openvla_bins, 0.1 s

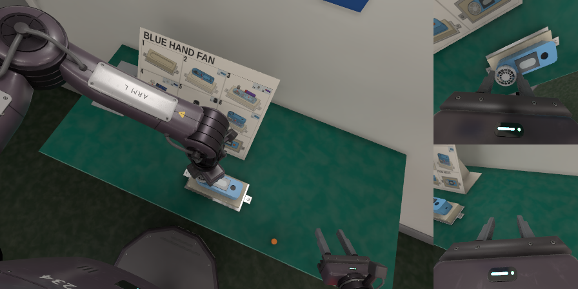R 300 240 635, 0 -54 84, 100 6 5, 49. L -37 83 700, -6 38 92, 61 75 -27, 48. Base. Camera 776, 6 -38 -92

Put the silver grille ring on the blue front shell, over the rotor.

128 128 128 128 128 128 113 128 129 130 128 128 128 105 128 128 128
